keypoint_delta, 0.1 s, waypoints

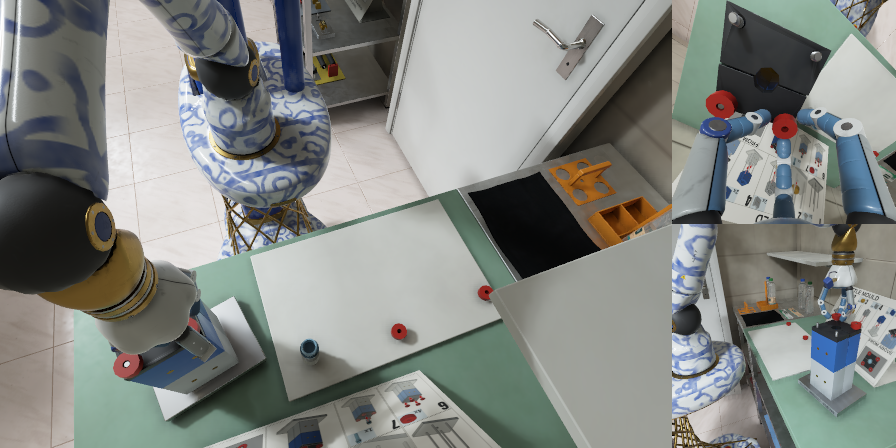R -174 450 106, 1 100 0, 91 -1 40, 35, tips 0 -26 146, 22 13 147, -22 13 146. Base. Camera 1535, 2 87 50, 100 -3 0

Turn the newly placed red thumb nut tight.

R499500500524500485478501515t500504500i495497500m504498500 B500500500
